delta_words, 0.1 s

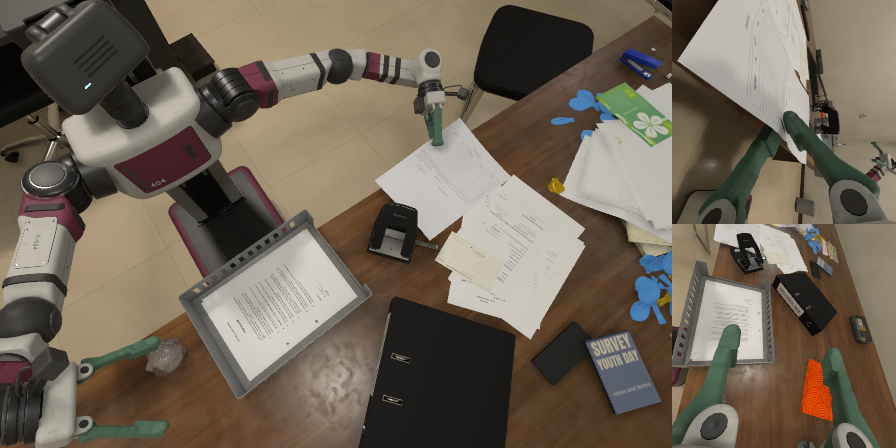R -260 528 -40, 78 61 17, 36 -21 -91, 100. L 256 798 527, 11 31 -94, 4 -95 -31, 1. Camera 828, -1 94 35, 100 1 0

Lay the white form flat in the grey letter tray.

R right 0 L right 5 up 33 near 7 tipaway 1 close 1
